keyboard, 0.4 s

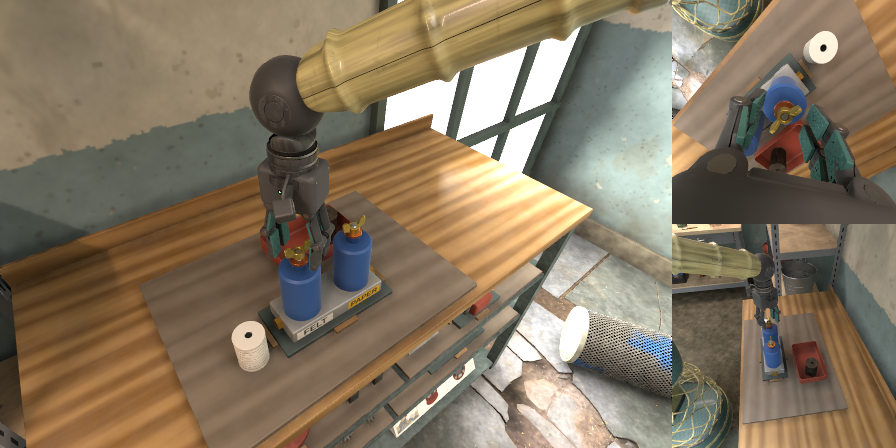R -51 394 405, -1 100 -1, -93 0 37, 56. Camera 593, 1 65 76, 100 -1 0

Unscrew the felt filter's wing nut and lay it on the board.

> w1 q12 x42
